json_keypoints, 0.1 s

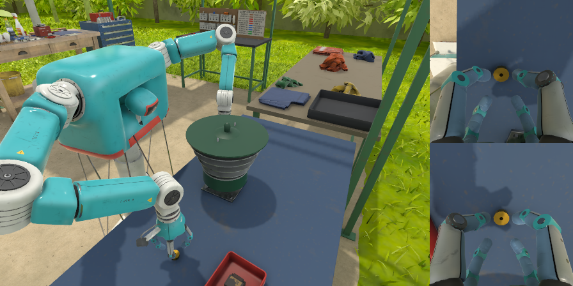R 389 -339 58, 1 -1 -100, -40 92 -1, 43, tips 0 -29 123, 28 0 123, 0 28 123, -28 0 123. L 360 265 58, 0 0 -100, 70 72 0, 44, tips 0 29 123, 28 0 123, 0 -29 123, -29 0 124. Base. Camera 629 -704 679, -26 80 -54, 95 31 1
{"right": {"points": [387.7, -337.6, 178.2, 402.0, -367.8, 58.7, 376.5, -309.7, 57.8], "thumb": [0.0, -28.8, 123.0], "index": [28.2, 0.0, 123.3], "middle": [0.0, 28.1, 122.8], "ring": [-28.3, 0.0, 123.3]}, "left": {"points": [359.7, 264.6, 178.4, 381.9, 287.8, 58.4, 337.2, 241.8, 58.4], "thumb": [0.0, 28.8, 123.4], "index": [28.1, 0.0, 123.1], "middle": [0.0, -28.7, 122.8], "ring": [-29.1, 0.0, 123.5]}, "base": [0.0, 0.0, 0.000]}

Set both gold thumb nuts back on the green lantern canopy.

{"right": {"points": [387.4, -338.6, 162.9, 401.7, -369.0, 43.4, 376.1, -310.5, 42.5], "thumb": [0.0, -28.3, 123.1], "index": [29.1, 0.0, 122.6], "middle": [0.0, 28.3, 122.8], "ring": [-28.4, 0.0, 122.6]}, "left": {"points": [360.4, 264.6, 162.1, 382.7, 287.9, 42.1, 337.6, 241.6, 42.1], "thumb": [0.0, 28.9, 123.1], "index": [28.5, 0.0, 123.1], "middle": [0.0, -28.8, 122.8], "ring": [-29.6, 0.0, 122.7]}}
